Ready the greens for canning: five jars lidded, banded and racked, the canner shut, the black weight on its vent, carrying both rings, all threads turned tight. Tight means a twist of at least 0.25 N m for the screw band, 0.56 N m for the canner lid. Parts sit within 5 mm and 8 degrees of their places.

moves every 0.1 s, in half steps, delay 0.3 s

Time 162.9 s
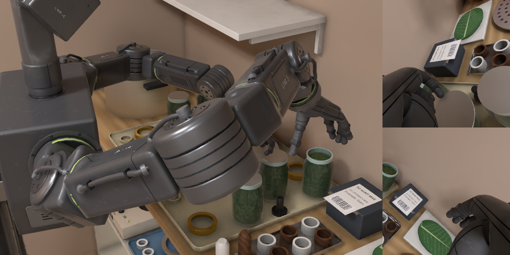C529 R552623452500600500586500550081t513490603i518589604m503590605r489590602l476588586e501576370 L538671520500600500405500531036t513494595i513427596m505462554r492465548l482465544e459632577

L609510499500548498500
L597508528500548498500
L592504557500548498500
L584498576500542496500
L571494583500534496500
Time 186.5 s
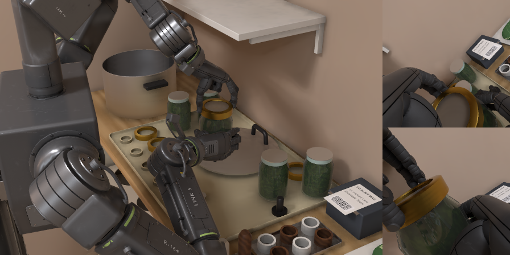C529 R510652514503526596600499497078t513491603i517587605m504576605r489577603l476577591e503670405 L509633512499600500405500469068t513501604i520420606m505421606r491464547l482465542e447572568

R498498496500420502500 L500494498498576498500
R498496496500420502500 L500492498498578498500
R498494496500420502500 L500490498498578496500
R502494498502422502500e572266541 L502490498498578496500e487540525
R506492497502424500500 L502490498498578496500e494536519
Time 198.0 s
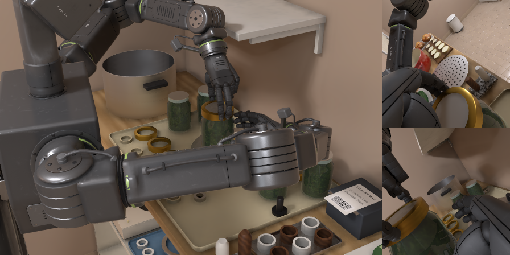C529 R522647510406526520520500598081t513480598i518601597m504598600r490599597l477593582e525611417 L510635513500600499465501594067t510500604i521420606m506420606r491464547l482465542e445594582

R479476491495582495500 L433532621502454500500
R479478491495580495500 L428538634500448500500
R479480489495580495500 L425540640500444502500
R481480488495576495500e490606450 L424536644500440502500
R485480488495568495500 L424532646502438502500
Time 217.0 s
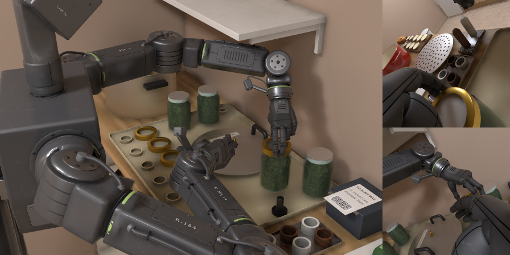C529 R502654505468534588594500534081t512481599i518598599m504598600r490599597l477594581e518642387 L548671530500600500498500600068t512500605i520420605m505420606r491464547l482465543e477619565

R552500422 L416490498500458500500
R558498402500498500500 L392492493500444500500e383482585
R559498390 L377490483500432500500
R558498384 L377480469498426500500
R551498377 L387456452496424500500t503463495
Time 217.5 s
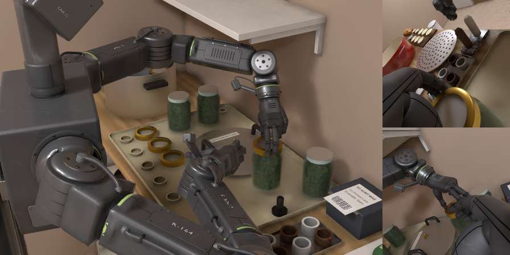C529 R509654495467534588594500535081t512481599i518598599m504598600r490599597l477594581e514637375 L538671530500600501479499598068t512500605i520420605m505419606r491464547l482465543e465618575

R541498374 L400430444496428500500
R529498371 L411404449496436502500e425450519
R519498373 L422394461498444502500
R509496392 L434404476498458502500
R502496416 L449424488500470502500
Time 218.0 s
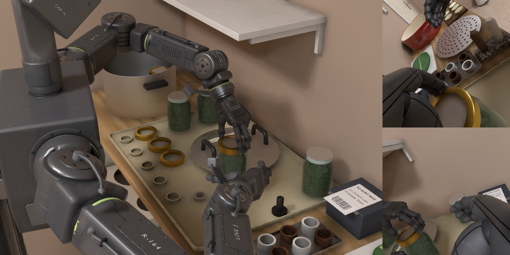C529 R519654470467534588594501535081t512481599i518598599m504598600r490599597l477594581e497627351 L516662523501600501434500575067t513500605i520420605m505420606r491464547l482465543e442611585

R498498435498500500500 L460440497500480502500
R498500445 L466446500500484502500
R498498449500500500500 L466450500500486500500
R495498453 L466454496500486500500
R491498459e450520480 L466460496500486500500e480490502
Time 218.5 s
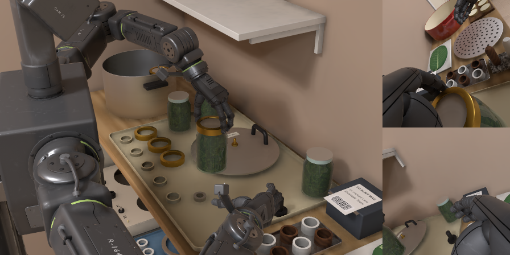C529 R520654452467535588594501535081t512481599i518598599m504598600r490599597l477594581e483618341 L505647520500600500419500559067t513500605i520420605m505420606r491464547l482465543e434605587

R491500459e450526480 L468462494500488500500e482492498
R493502461498500500500e452524482 L472468497500488500500e484498498
R496500469e469508488 L480474498
L488484499
hold
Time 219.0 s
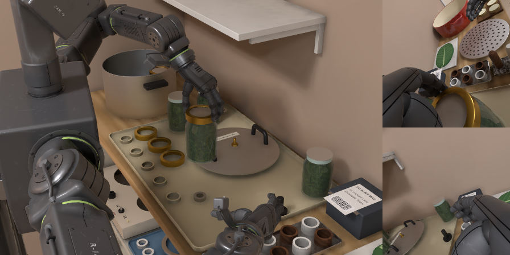C529 R519654444467534588594500535081t512481599i518598599m504598600r490599597l477594581e473620337 L499640520500600500414500551067t513500605i520420605m505420606r491464547l482465543e429604587

hold
hold
hold
hold
B500501500
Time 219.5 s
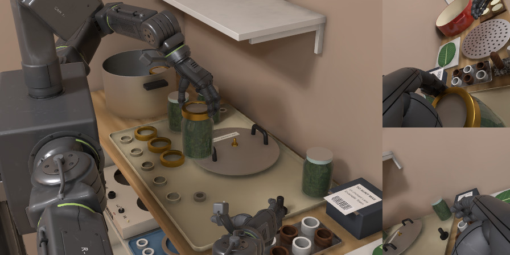C529 R519654442467534588594501535081t512481599i518598599m504598600r490599597l477594581e470620336 L498638520500600500413500549067t513500605i520420605m505420606r491464547l482465543e428604587

B500502501
B499504502
B499506503
B499508504
Lt501463496i497521500m501520497 B500509505
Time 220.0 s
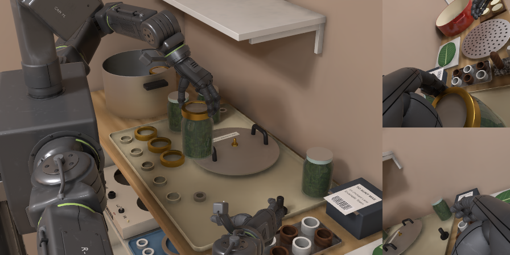C529 R519654443467534588594501535081t512481599i518598599m504598600r490599597l477594581e470620337 L498638520500600500413500549067t513500605i520420605m505420606r491464547l482465543e428604588

B499509505
L498496500 B499509505
B499510505
B499511505
B499511505
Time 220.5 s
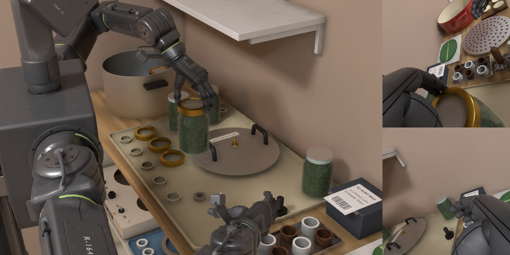C529 R517654449465534587593501537081t512481599i518598599m504598600r490599597l477594581e471620342 L495638526500600500412500548068t513500605i520420606m505420605r491464547l482465543e424604592

B499510505
B499509505
B499508504
B499507504
B499505503
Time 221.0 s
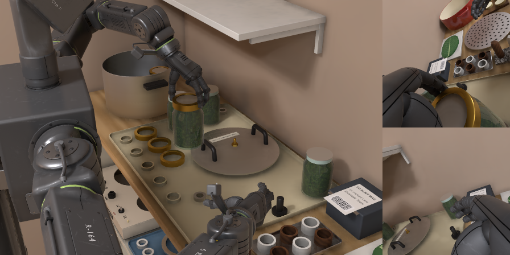C529 R515654456464535586592500539081t512481599i518598599m504598600r490599597l477594581e471620348 L492639533500600500411500546068t513500605i520420606m505420605r491464547l482465543e419604597

B500504502
hold
B500501501
B499501501
B499503501
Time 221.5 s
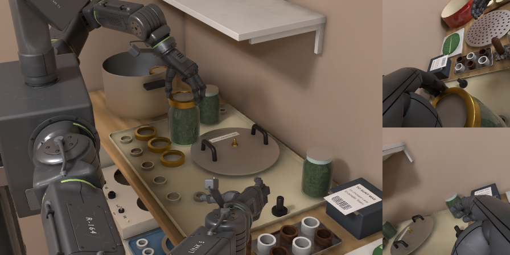C529 R514654459463534586592500539081t512481599i518598599m504598600r490599597l477594581e471620351 L490638536500600500411500545068t513500605i520420606m505420605r491464547l482465543e417604600

B500505502
B500506503
B499507504
B499508504
B499510505
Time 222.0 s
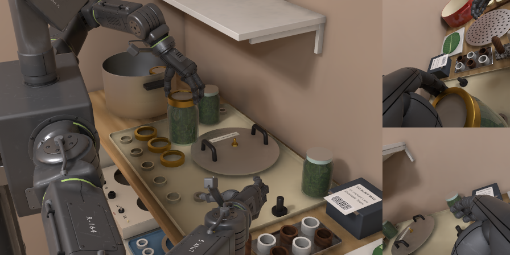C529 R514654461462534586592500540081t512481599i518598599m504598600r490599597l477594581e471620353 L489638537500600500411500545068t513500605i520420606m505420605r491464547l482465543e416604602

B499510505
B499510505
B499510505
B499511505
B499510505
